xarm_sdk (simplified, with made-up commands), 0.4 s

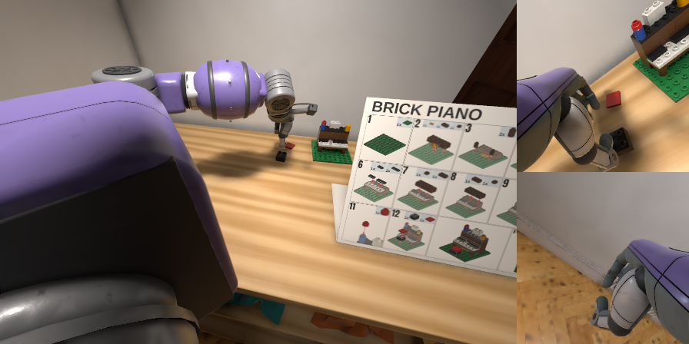R 454 -490 327, 0 0 -100, 76 -65 0, 7, tips 17 31 107, 18 63 108, 6 44 74, -10 40 66. L 517 504 58, 1 0 -100, -70 -72 -1, 25, tips 16 -19 107, 16 -75 108, 6 -43 74, -10 -40 66. Base. Head 60 40. Camera 171 74 391, 38 66 -64, 87 -50 0
right.set_servo_cartesian([453.8, -490.3, 326.8, 179.7, -0.1, 49.7])
right.set_gripper_position(61)
right.move_thumb(17.4, 31.5, 106.5)
right.move_index(17.7, 63.1, 107.7)
right.move_middle(6.3, 43.6, 73.9)
right.move_ring(-10.0, 40.1, 65.6)
left.set_servo_cartesian([517.2, 503.8, 58.1, -179.6, -0.1, -44.1])
left.set_gripper_position(221)
left.move_thumb(16.3, -19.1, 106.5)
left.move_index(16.2, -75.0, 107.7)
left.move_middle(5.9, -43.2, 74.4)
left.move_ring(-9.8, -40.3, 65.8)
base.move(0.0, 0.0, 0.0)
head.move(60.0, 40.1)

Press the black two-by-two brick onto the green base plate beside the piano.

right.set_servo_cartesian([454.3, -490.7, 326.6, 179.7, -0.1, 49.7])
right.set_gripper_position(57)
right.move_thumb(17.4, 32.3, 106.5)
right.move_index(17.6, 62.9, 107.5)
right.move_middle(6.3, 43.7, 74.2)
right.move_ring(-10.0, 40.3, 65.4)
left.set_servo_cartesian([494.5, 506.4, 36.2, -180.0, -0.1, -48.4])
left.set_gripper_position(217)
left.move_thumb(16.2, -19.0, 106.6)
left.move_index(16.0, -75.0, 107.0)
left.move_middle(5.8, -43.3, 73.7)
left.move_ring(-9.8, -40.2, 65.4)
base.move(0.1, 0.0, 0.0)
